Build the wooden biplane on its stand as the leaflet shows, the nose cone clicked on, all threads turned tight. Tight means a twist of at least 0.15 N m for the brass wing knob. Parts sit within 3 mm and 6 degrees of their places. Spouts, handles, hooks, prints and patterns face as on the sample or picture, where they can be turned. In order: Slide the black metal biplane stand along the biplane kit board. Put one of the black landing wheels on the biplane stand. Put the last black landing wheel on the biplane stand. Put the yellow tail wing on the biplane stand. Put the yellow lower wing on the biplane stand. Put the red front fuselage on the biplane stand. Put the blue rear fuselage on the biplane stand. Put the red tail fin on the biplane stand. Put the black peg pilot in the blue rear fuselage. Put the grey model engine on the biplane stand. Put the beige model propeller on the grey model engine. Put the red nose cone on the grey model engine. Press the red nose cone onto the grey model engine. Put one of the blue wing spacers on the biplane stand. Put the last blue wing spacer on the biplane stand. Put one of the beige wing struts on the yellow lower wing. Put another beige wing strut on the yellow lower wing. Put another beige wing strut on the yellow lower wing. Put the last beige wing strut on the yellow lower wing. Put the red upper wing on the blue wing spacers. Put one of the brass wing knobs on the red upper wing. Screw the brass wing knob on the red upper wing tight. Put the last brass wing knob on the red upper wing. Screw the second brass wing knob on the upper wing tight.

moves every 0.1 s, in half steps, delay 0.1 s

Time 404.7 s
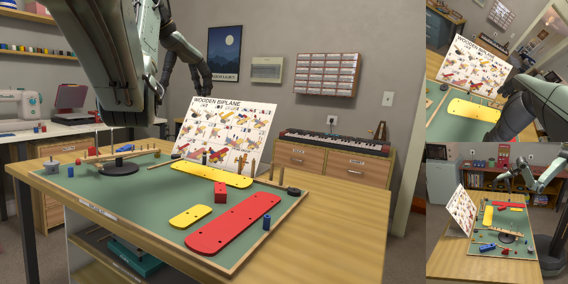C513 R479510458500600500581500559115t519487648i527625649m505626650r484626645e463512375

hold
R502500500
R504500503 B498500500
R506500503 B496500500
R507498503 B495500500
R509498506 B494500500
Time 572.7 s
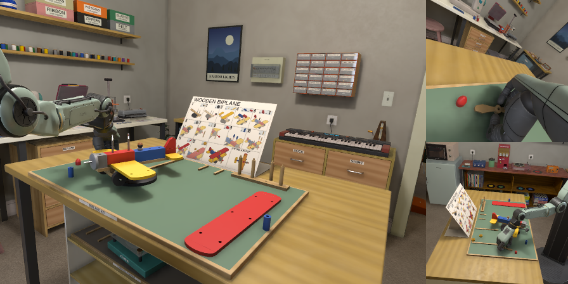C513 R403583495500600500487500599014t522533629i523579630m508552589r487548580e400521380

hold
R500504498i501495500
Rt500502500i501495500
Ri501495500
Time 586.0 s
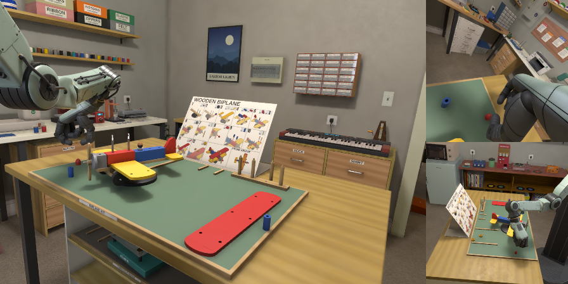C513 R385565483502600503400502507014t522533629i523580630m508553590r487548579e403509399

R491530517493518505500
R497528506
R500520500
R500512498
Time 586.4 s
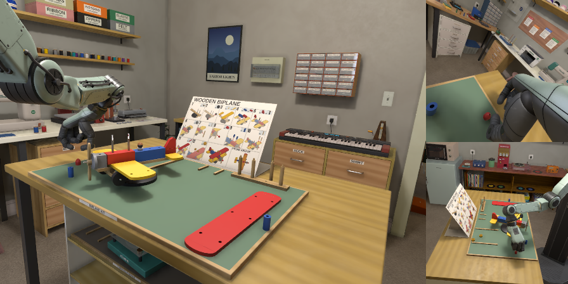C513 R384570485500600500401500515014t522533629i523580630m508553590r487548579e403507401

hold
hold
hold
R500512498
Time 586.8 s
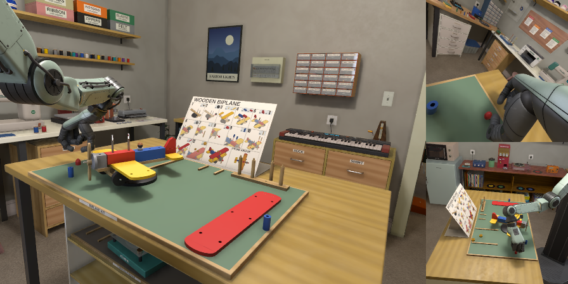C513 R384571485500600500401500515014t522533629i523580630m508553590r487548579e403507401

R500524498
R500530500
R500534500
R500532500
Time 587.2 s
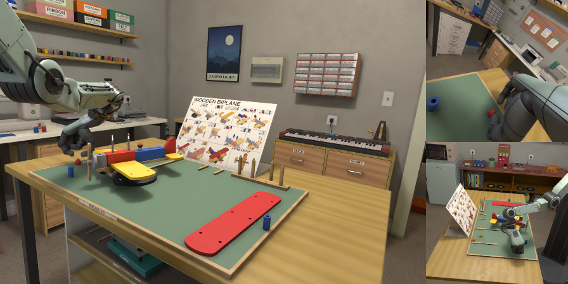C513 R384576485500600500401500515014t522533629i523580630m508553590r487548579e403507401

R500528500
R500522500
R500518498
R500510500
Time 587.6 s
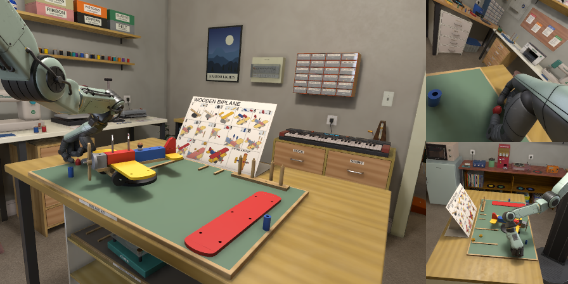C513 R384582485500600500401500515014t522533629i523580630m508553590r487548579e404505403

R500504500
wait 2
Rt500503500i500497501
Rt500504500i500496501
Rt500504500i500496501
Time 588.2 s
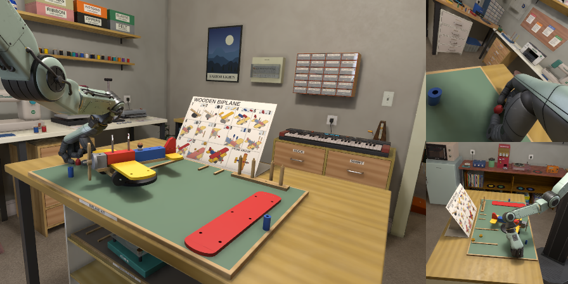C513 R384583485500600500401500515014t522533629i523579630m508553590r487548579e404505403

Rt500503500i501495500
Ri501495500
Rt500502500i501495500
Rt500502500i500495500
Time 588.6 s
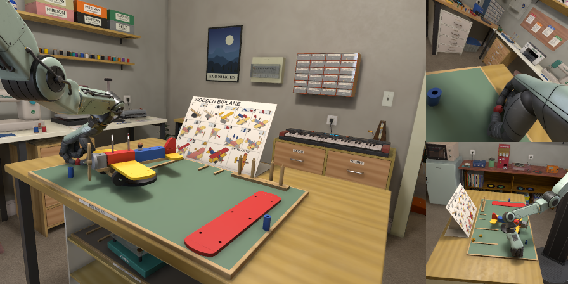C513 R384583485500600500401500515006t523538629i524573630m508553590r487548579e404505403

Rt500498500i499500500
Rt500500499i500499499m500500499r500500499
Rt500503498i500497498m500499496r500500496
Rt501505497i501496498
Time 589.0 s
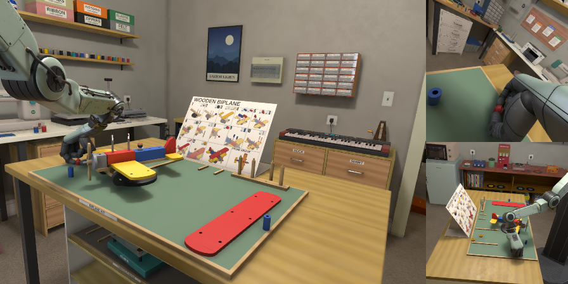C513 R384583485500600500401500515005t522538628i524572630m508552588r487548578e404505403

Rm500500496r500500496
Rt501505499i501495499m500500496r500500497
Rm500500496r500500497
Rt500504499m500500496r500501497
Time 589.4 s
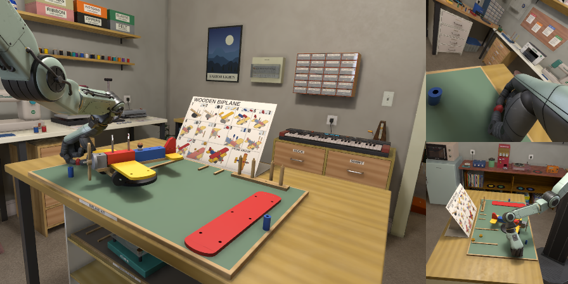C513 R384583485500600500401500515003t523539628i525571630m508552583r487549573e404505403

Rt500505498i501495498m500500496r500501497
Ri501494498m500500496r500501497
R500494500
R500480500t501505499m500501498r500501498
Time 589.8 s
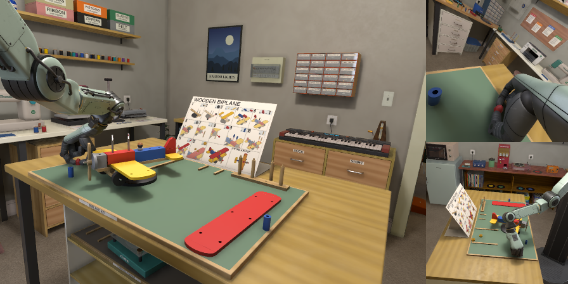C513 R384582485500600500401500515003t522539628i525570630m508552578r487550569e404506403

R502466498501496494500
R509456494503486482500
R513456486504474470500m500501499r500501499
R514462478503466462500
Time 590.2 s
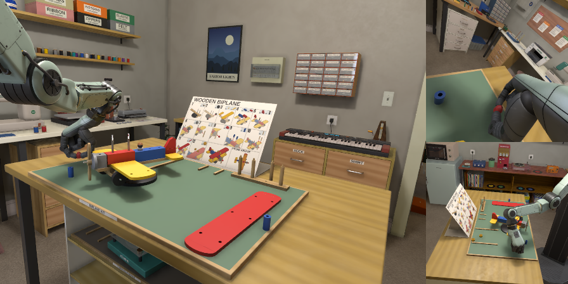C513 R386574483512599503401512505004t522539628i525570630m508553576r487551568e401508400

R515470472502464458500
R516476466502462456500
R515480462501462453500
R516484458501464453500
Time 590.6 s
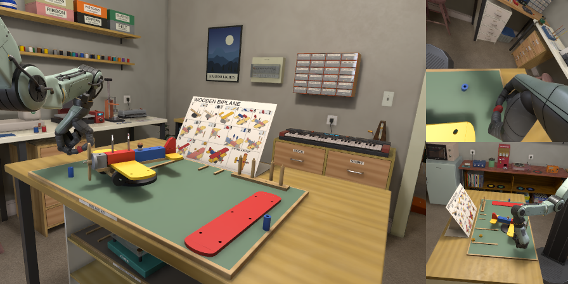C513 R391568478538592512410540482004t522539628i525570630m508554576r487551568e396511397

R515488454499464453500
R516492450497466453500
R514492450497466453500
R514494446497468453500
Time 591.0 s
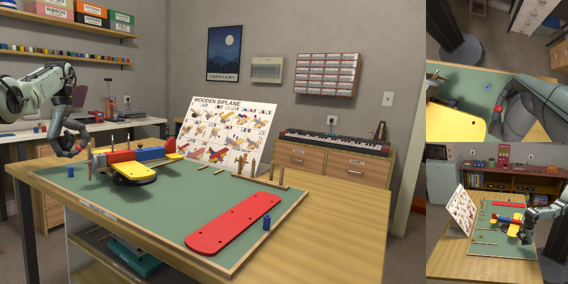C513 R396564467565571527441569458004t522539628i525570630m508554576r487551568e387518385

R515498442497470453500
R517500440497470453500
R518500438497472453500
R516502436497474453500
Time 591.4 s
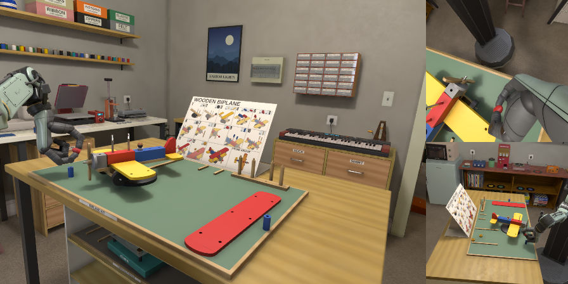C513 R400563455578547542479583448004t522539628i525570630m508554576r487551568e384526369

R517504434495474452500
R519504432494476454500
R521504433496478455500
R523506431496480455500
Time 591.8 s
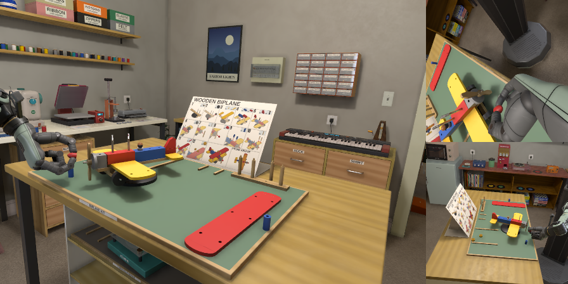C513 R404562440580521556518581445004t522539628i525570630m508554576r487551568e386531351

R526508438498482459500
R528508450498486465500
R526506468499490475500
R522504490498496487500
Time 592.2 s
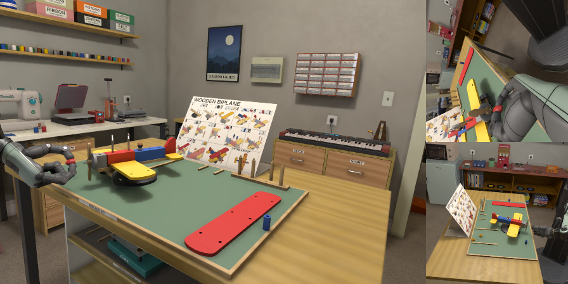C513 R410563430576501565544572447004t522539628i525570630m508554576r487551568e392532338

R518502503499498496500
R513502507
R507502505
hold
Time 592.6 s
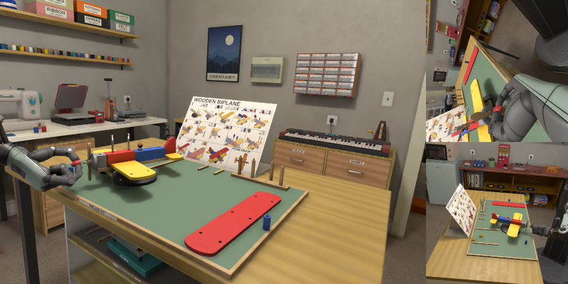C513 R413563431575500566546571447004t522539628i525570630m508554576r487551568e393532337

hold
hold
R500500500500502500500
R502500502500504500500
R502500502500506500500
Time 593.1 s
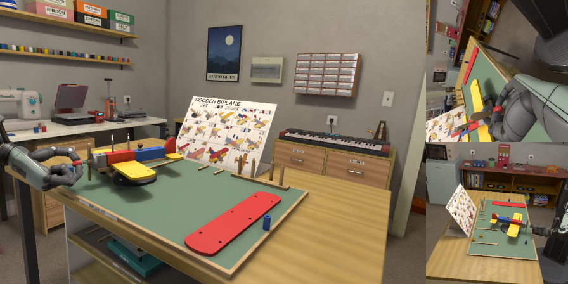C513 R413563431576500565546571446004t522539628i525570630m508554576r487551568e392532338

R502500502500506500500
R502498502500506500500
R502498502500506500500
R502500502500506502500
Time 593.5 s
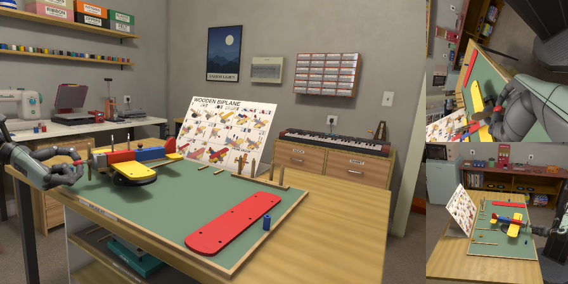C513 R413563431579500561543571444004t522539628i525570630m508554576r487551568e391532341

R501500504
R503500505500502500500
R504500503
R506500503
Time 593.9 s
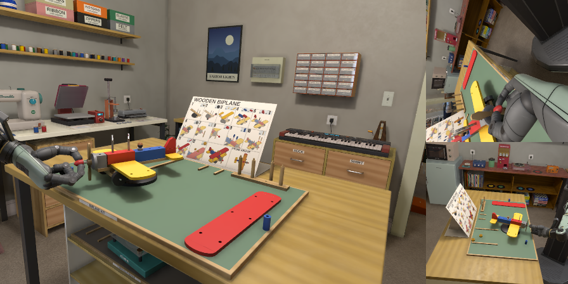C513 R414563432580500559542571443004t522539628i525570630m508554576r487551568e390532342

R507500505
R507500505
R507500505
R505500505
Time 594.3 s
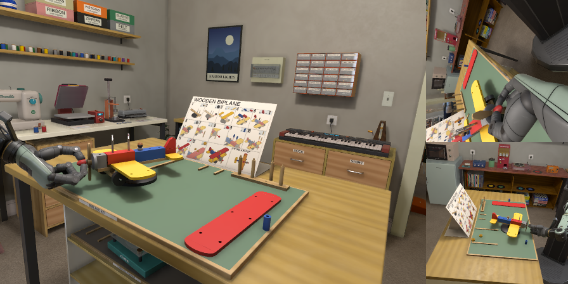C513 R416563433580500559542571443004t522539628i525570630m508554576r487551568e390532342

hold
hold
hold
Rt501502499i500497498
Rt501500500i500499500
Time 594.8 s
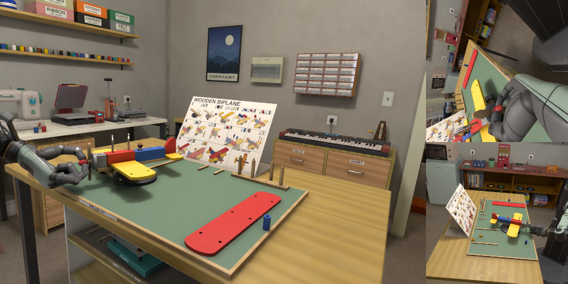C513 R416563433580500560542571443004t522539628i525570630m508554576r487551568e390532342

Rt500499500i500501500
hold
Rt500499500i500501500
Rt500499500i500501500
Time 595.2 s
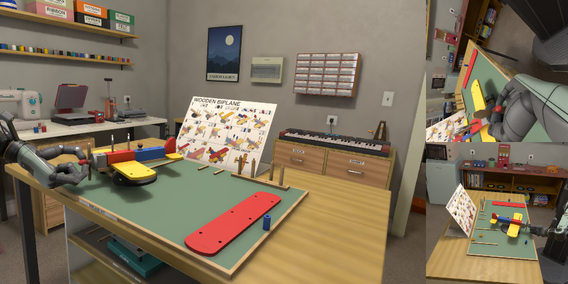C513 R416563433580500560542571443006t523538629i524572631m508554576r487551568e390532342

Rt500494501i500505499m500500501r500500501
Rt500493501i499509500m500499506r500498505
Rt500496500i499507500m500498509r500499506
Rt500500499m500498509r500499506
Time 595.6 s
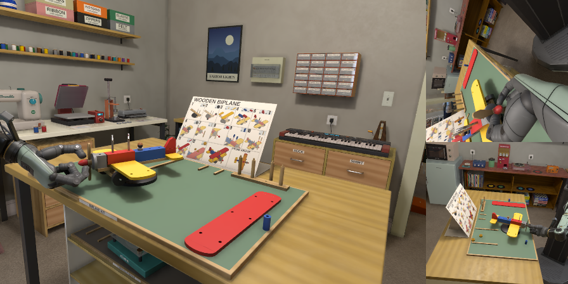C513 R416563433580500560542571443016t523531629i524580630m508552582r487550572e390532342

Rm500500507r500499506
Rr500499505
Rm500501502r500499504
Rm500500501
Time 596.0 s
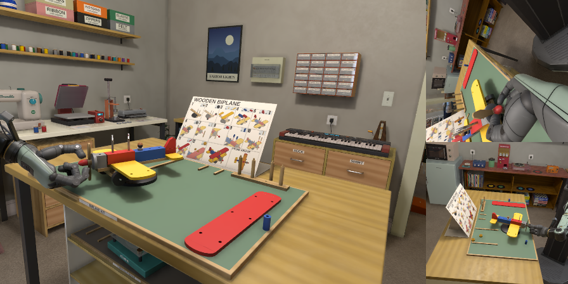C513 R416563433580501560542571443015t523532628i523580630m508552589r487549579e390532342

R498500498
R496500497
R496500497
R494500497
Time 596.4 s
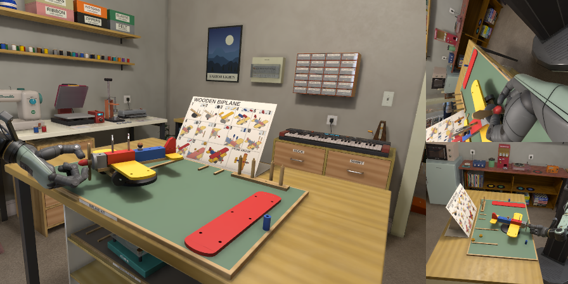C513 R415563433580501560542571443015t523532628i523580630m508552589r487548579e390532342

R494500497
hold
hold
hold
R495500495
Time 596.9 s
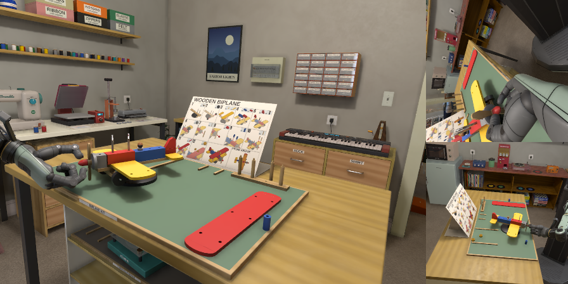C513 R415563432580501560542571443015t523532628i523580630m508552589r487548579e390532342

R488500490
R486500489
R487498492
R493498495
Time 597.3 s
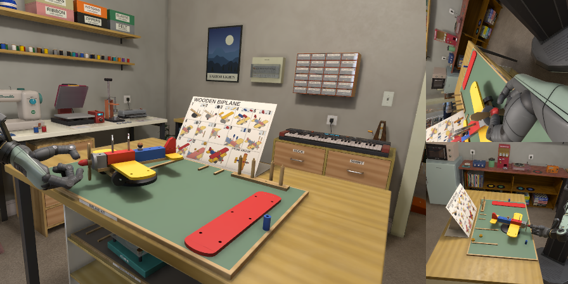C513 R412563430580501560542571443015t523532628i523580630m508552589r487548579e390532341

R498500498
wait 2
Rt500499502i499501503
Rt500493510i497510512
Rt500477519i496526519
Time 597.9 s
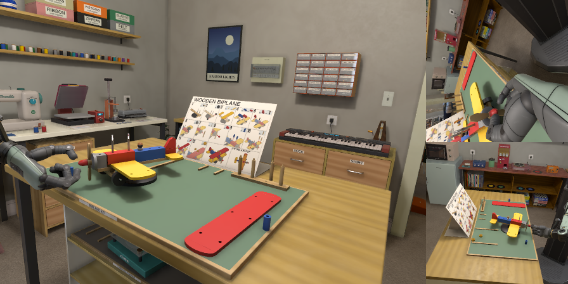C513 R412563430580501560542571443017t522531630i523582633m508552589r487548579e390532341

Rt501466517i498535514
Rt498466508i500528504
Ri500514499
Rt497490498i500507498
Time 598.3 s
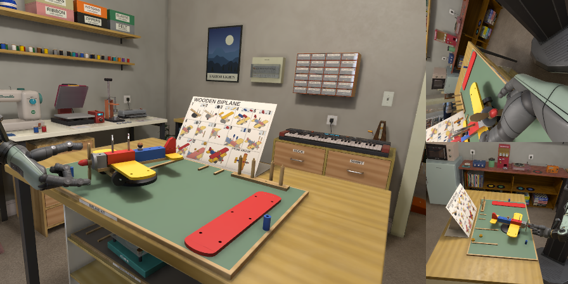C513 R412563430580501560542571443074t522493649i520620650m508552589r487548579e390532341

hold
hold
hold
R500486500t500504501i500501500
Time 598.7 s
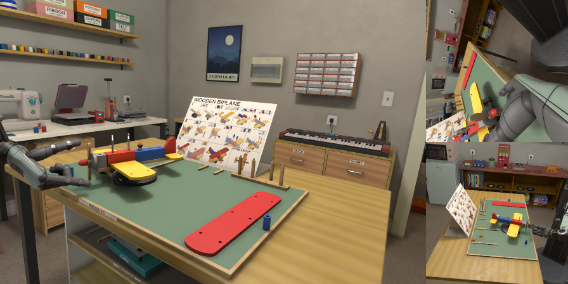C513 R412563430580501560542571443080t520487647i520620650m508552589r487548579e390532341

R500472500t500509501i500497500
R500466500t500509501i500496500
R500468500t500506500i500496500
R500480500t500502500i500499500
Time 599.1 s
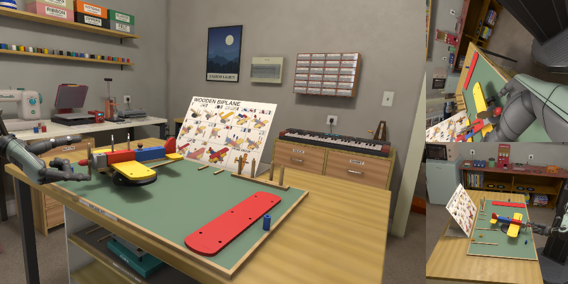C513 R412557430580501560541571443069t520496649i520616650m508552589r487548579e391532341

Rt500506501i500494501m500500499r500500499
Rt500501500i500499500m500500501r500500501
Rt500502500m500500501r500500501
Rt500505500i500497500m500500499r500500499 B499500500
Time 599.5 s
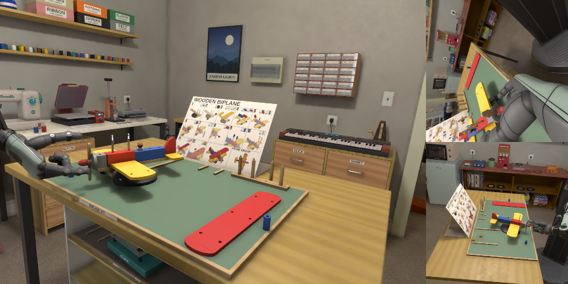C513 R412555430580501560542571443064t520500649i520613650m508552589r487548580e391532341

Rt500499500i500499500m499500500r500500499 B491500500
Rr500500501 B478500500
Rm500500501r500500501 B468500500
Rt500499500 B466500500
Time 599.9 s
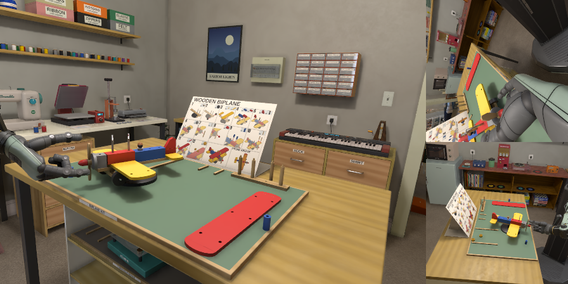C513 R414556425580501559542571443064t520500649i520613650m507552589r487548580e394532333

R503498494500500500500 B473500500
B487500500
hold
hold
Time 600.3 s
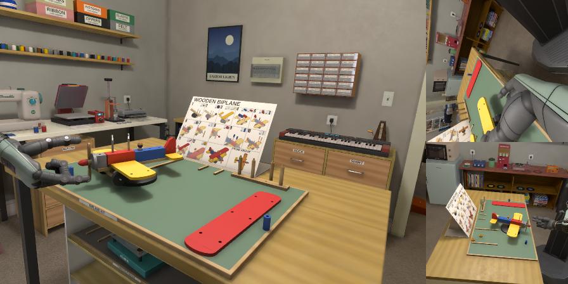C513 R419555414580500560542571443064t520499649i520613650m508552590r487548580e397532326

hold
hold
hold
hold
